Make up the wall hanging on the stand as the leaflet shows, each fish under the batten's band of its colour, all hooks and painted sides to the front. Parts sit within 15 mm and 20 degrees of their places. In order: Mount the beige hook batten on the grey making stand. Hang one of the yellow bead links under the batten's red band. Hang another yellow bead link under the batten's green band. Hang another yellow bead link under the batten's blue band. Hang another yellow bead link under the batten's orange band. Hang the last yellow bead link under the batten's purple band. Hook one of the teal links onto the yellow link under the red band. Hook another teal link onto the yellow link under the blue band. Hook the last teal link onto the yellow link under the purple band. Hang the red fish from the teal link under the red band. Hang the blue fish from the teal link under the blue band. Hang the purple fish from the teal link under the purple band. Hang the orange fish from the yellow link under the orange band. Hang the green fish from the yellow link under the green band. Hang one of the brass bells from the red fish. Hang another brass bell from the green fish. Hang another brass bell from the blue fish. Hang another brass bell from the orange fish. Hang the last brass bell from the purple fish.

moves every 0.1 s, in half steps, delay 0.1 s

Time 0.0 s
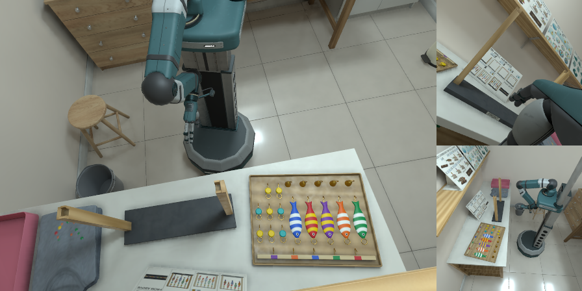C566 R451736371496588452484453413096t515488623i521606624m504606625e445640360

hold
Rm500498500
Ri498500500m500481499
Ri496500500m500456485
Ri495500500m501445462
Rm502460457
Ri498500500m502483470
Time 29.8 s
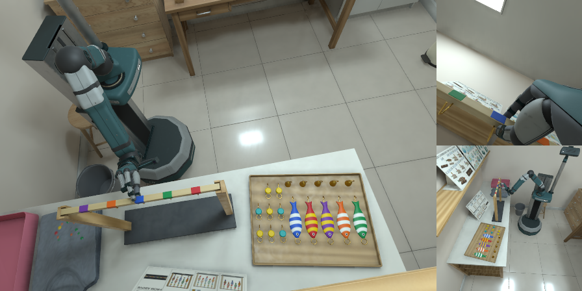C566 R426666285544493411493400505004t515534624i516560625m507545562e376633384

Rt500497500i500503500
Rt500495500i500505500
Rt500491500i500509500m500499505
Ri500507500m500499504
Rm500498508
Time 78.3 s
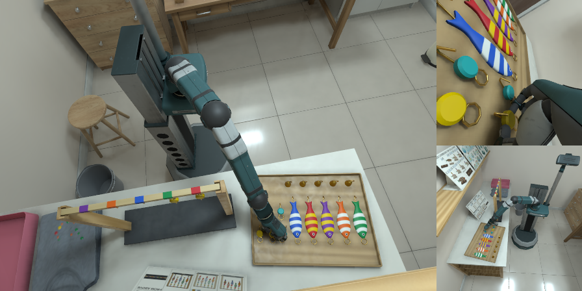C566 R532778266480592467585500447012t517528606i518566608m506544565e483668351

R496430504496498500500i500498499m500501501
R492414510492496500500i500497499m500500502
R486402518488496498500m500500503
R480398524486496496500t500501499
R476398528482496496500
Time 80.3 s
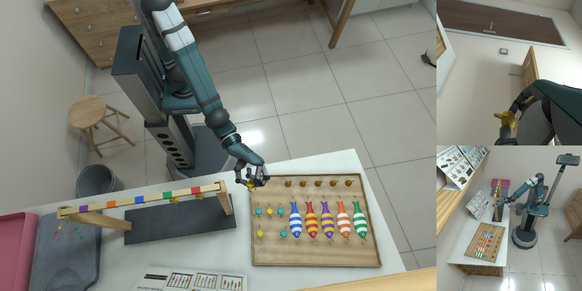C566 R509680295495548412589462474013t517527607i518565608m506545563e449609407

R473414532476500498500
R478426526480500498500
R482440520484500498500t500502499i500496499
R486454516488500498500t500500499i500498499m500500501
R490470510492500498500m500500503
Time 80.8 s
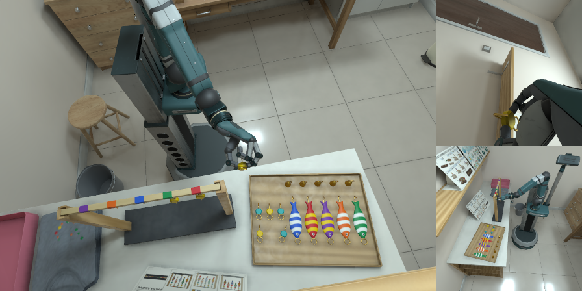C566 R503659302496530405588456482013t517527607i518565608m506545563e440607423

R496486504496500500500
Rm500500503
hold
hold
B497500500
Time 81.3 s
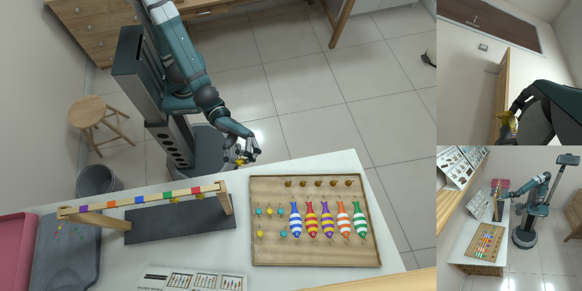C566 R502654304496526404588455484014t517526606i517565607m506544567e439608426

B490500500
B478500500
B466500500
B456500501
B448500501
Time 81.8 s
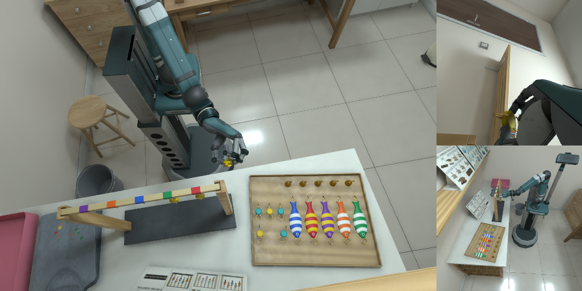C566 R491655304495526404588455483014t517526606i517565607m506544567e430608425

B440500501
B435500501
B433500501
R500500500 B433500500
B435500500
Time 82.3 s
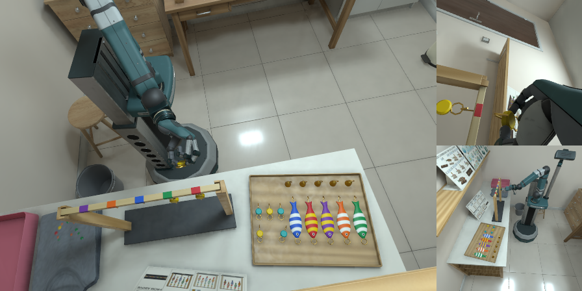C566 R458654304496526404588455484014t517526606i517565607m506544567e399608425

B439500500
B445500501
B453500500
B463500500
B475500500
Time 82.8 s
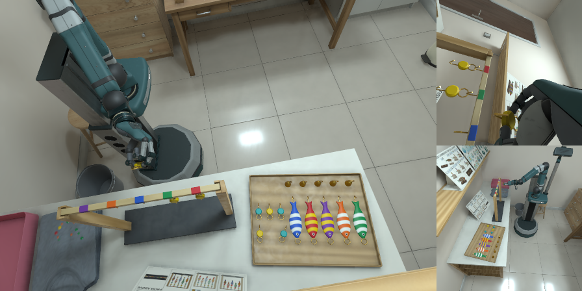C566 R429654303496526404588455484014t517526606i517565607m506544567e368608425

B486500500
hold
hold
hold
hold
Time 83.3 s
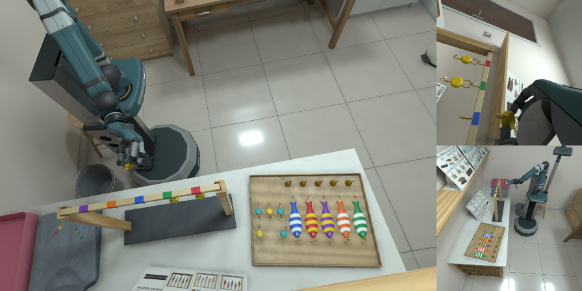C566 R424655303496526404588455484014t517526606i517565607m506544567e361608425

hold
R502510498494500500500
R504524496486500500500
R506536492478500500500
R506544490474502500500
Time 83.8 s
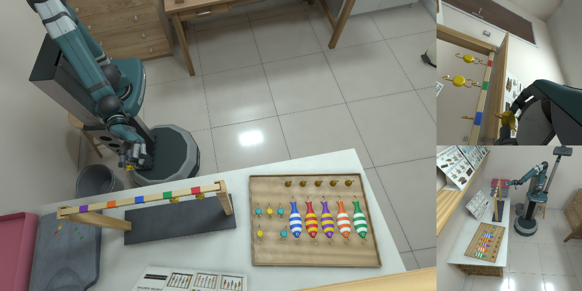C566 R424657303496520402588454487014t517526606i517565607m506544567e362607422

R506550490470502499500
R508554490468504499500
R508554490468504499500
R508550490470504499500t500502500i501496499
R508544488472506500500m500500499
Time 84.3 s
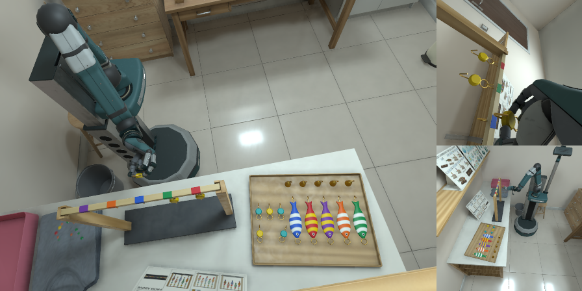C566 R426668300493495400588452496014t517526606i517565607m506544567e375611401

R506536484478506500500t500503499i501496498m500500498
R506526480484504500500
R506514478490504498500t499502499i500497499
R504508484t500500499i500498499
Rm500500501
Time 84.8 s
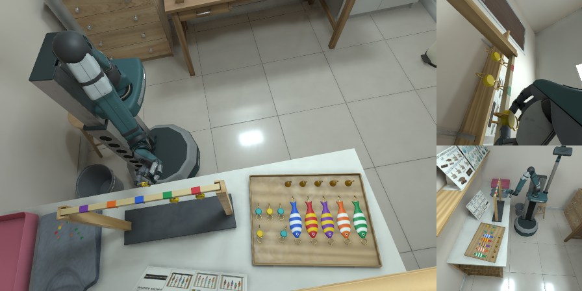C566 R428676295489478403588452502013t517527607i518565607m506544565e385620383

Rm500500502
hold
hold
hold
R504496480500504504500
R509496462500506508500
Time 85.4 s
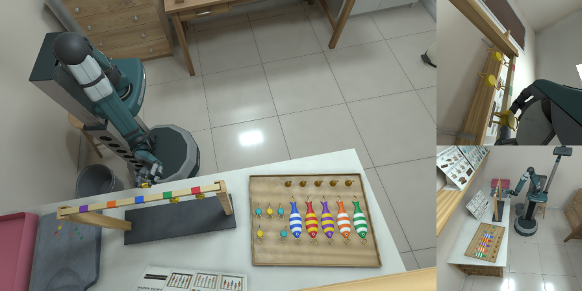C566 R428677295489478403588452502014t517526606i518565607m506544567e385620382

R509498460
R507502470502502502500
R504504478
R502506482500502500500
R502510486
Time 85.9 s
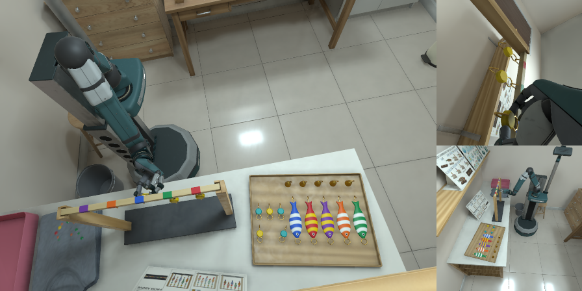C566 R429676287487478403589455498014t517526606i518565607m506544567e386622379

R502514488
R502514492
R502516494
R502510498
R500504500
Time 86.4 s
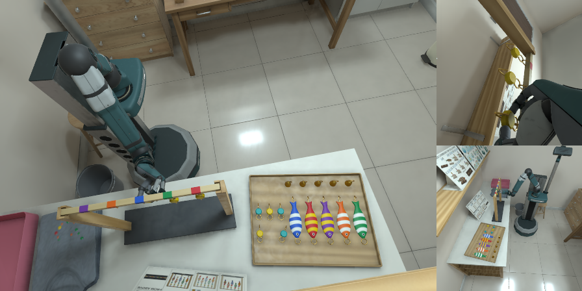C566 R429679284486477404589455498014t517526606i518565607m506544567e388625376

hold
hold
Ri500498500
Ri500499500
Rt500499500i500501500
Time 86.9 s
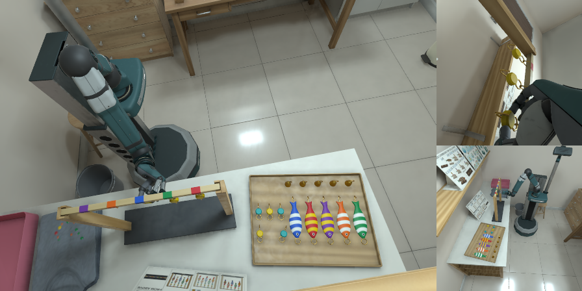C566 R429680283486477404589455498014t517526606i518565607m506544567e388625375

Rt500496500i500503499
Rt499494501i499505499
Rt499493500i499508500m500499503
Rt499497500m500499505
Rm500500505
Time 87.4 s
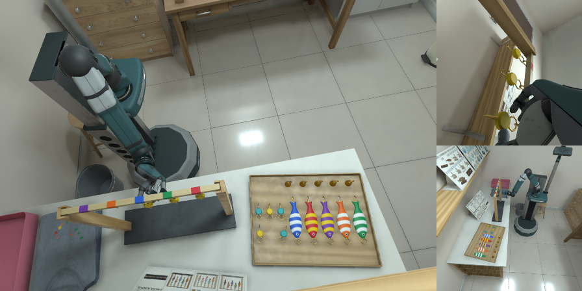C566 R429680284486477404589455498022t516520607i517571607m506544568e388625375

Rm500500504
R500502508
R500506520500498500500
R501508534500496500500
R503510544500496500500
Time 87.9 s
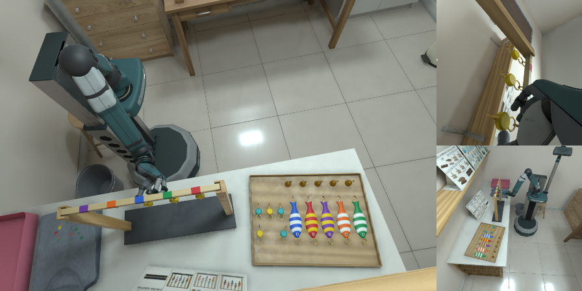C566 R429681285487478403589455498025t516519606i516575607m506543574e388625376

R503510544500494500500
R503508536
R502504520
hold
R502500500500500500500
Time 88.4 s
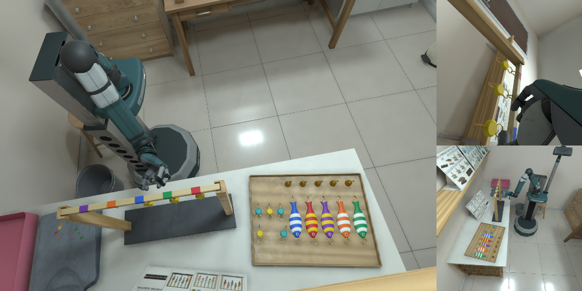C566 R431683295490478403589455501025t516519606i516575607m506543574e389624378

hold
hold
hold
B502500502
B510500505
B521500509
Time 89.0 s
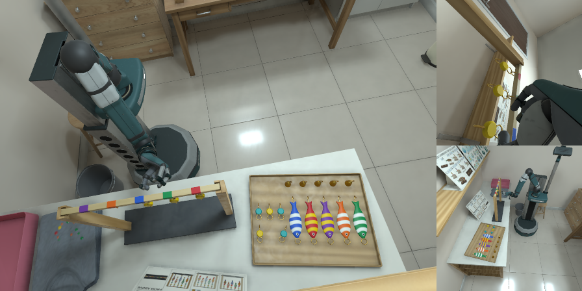C566 R432683295491478403589455502025t516519606i516575607m506543574e389624378

B533500514
B543501519
R500500500 B551501523
B558501525
R502500500 B563502527
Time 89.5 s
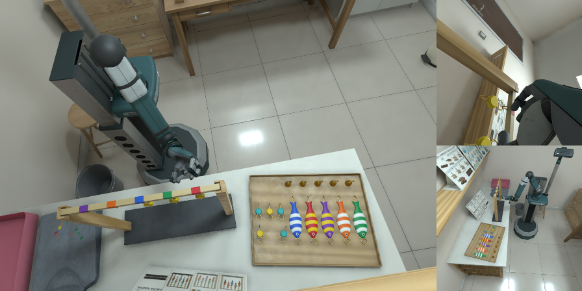C566 R461683302497478403589455508025t516519606i516575607m506543574e410624381

B567502530
B569502529
B568502528
B565502528
B559501525
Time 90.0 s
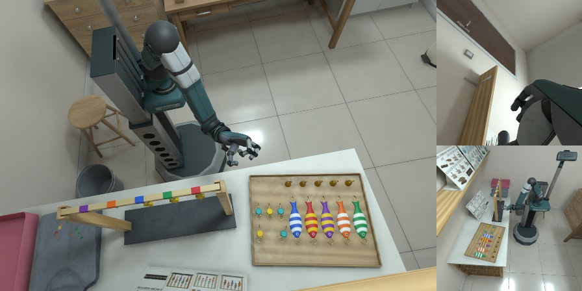C566 R509683317508478403588455517025t516519606i516575607m506543574e449624390

B553501522
B545501520
B536501517
B525500510
B513500505
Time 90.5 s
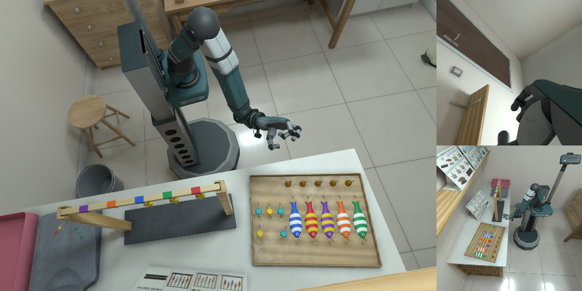C566 R541683330515478404586455524025t516519606i516575607m506543574e478624400

hold
hold
hold
hold
R500500500
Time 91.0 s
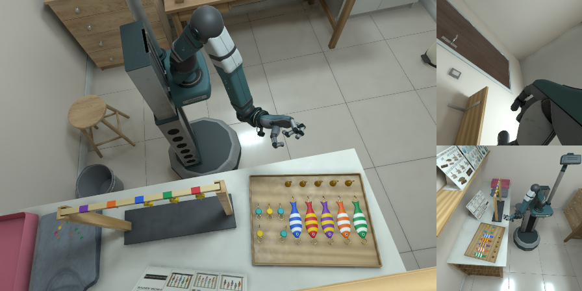C566 R542683331515478404586455524025t516519606i516575607m506543574e481624401

hold
hold
hold
R500512492508500502500t500501500i500499500
R498526484516500506500t501505499i501495499m500500498
R496538476524500508500t500502500i500498500m500501500
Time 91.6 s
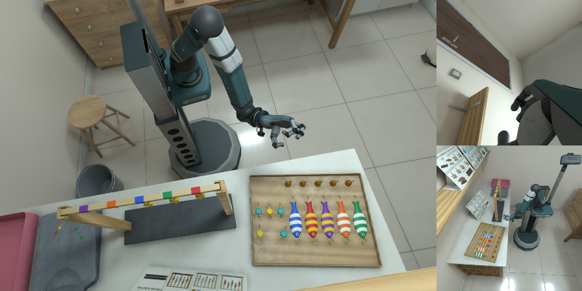C566 R543684331516480403586455523025t516520606i516574607m506543574e481624401

R496548472530500511500t501506499i501494499m500500498
R495552468534500511500t500498500i500502501m500500501
R495554466536502511500
R495556464536502511500
R495556464536504511500m500500501
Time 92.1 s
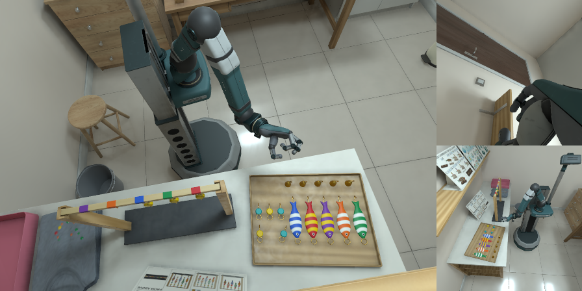C566 R541698323516507402590457511021t517522606i517572607m506544573e479623400

R495556464536504511500
R495554466538506509500
R495554464538508509500
R495554464536508509500
R493556464536508507500
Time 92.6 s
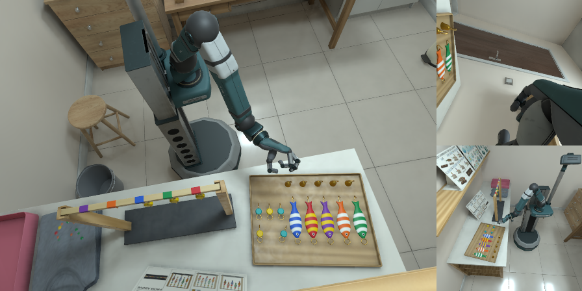C566 R540712314510537408593463495023t517521606i517573608m506544574e478624397

R493554464536510507500
R495554464536510507500
R493554464534512507500
R493554464534512507500
R493554464534514507500
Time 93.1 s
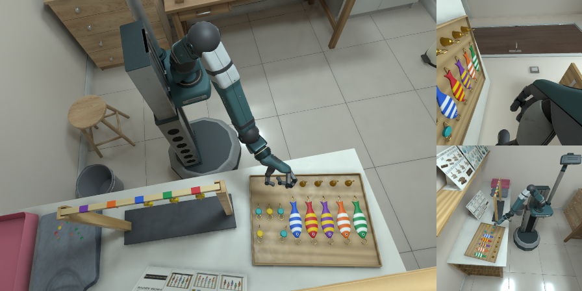C566 R537730304498567426593474474023t517521606i517573608m506544574e478629391

R493556462534514507500
R493560462534514507500
R493564464532514507500
R491568466530516507500
R493568470526514506500
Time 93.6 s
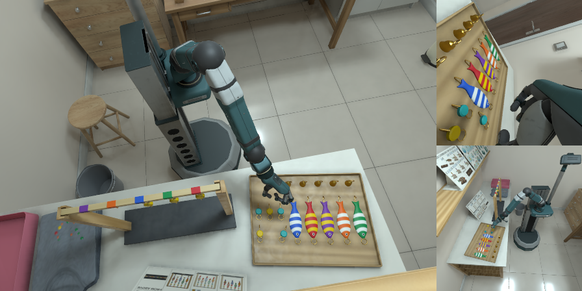C566 R534747295486586451590490457023t517521606i517573608m506544574e481638381

R494566478520510504500
R496554486512506502500
R498540494
R500522498
R500508500500500500500
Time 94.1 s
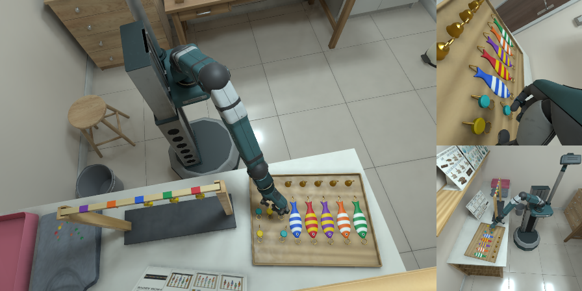C566 R532762291480592466586500449023t517521606i517573608m506544574e484650373

hold
hold
R498520496
R496540494500502500500
R496554494
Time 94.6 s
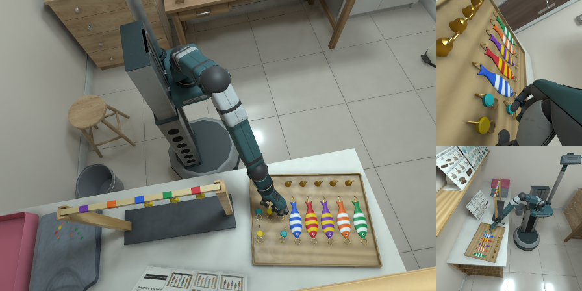C566 R532766290480592467586500448023t517521606i517573608m506544574e484652372

R498554496
R498544498
R500532500
R500524500
R500518502
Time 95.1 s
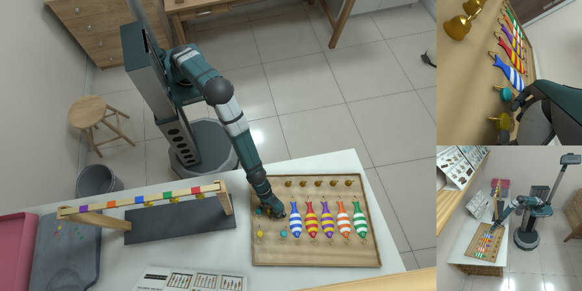C566 R532778289479592467585500448023t517521606i517573608m506544574e486661368

R500510500
hold
hold
R500504502500500500500i499500501
Rt500505501i500496501
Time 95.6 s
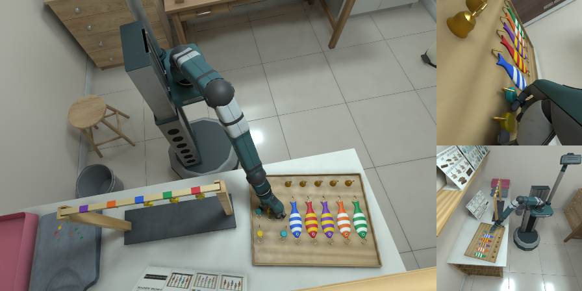C566 R532779289480592467585500448023t517520606i517573607m506544574e486663368

hold
Ri501495500
Ri501495500
R498504500t501502499i501495500
Ri500495501
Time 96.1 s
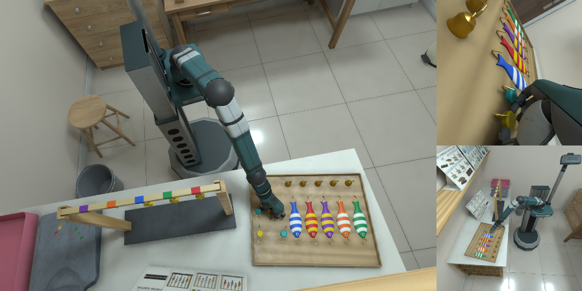C566 R532779289480592466585499448015t516525607i517567607m506544574e486662368

Rt500497500i500498501
Rt500500499i500499500m500500499
Rt500503499i501498499m500500497
Rt501507498i501495498
Rm500500497
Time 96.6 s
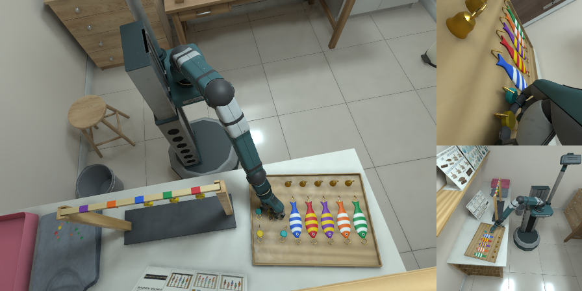C566 R532779289480592466585499448014t517525606i518566607m506544573e486663368

Ri501494498m500500497
Rm500500497
Rt500504499m500500497
Rm500500497
R498500500i501494499m500500497
R498492500i501495499m500500497
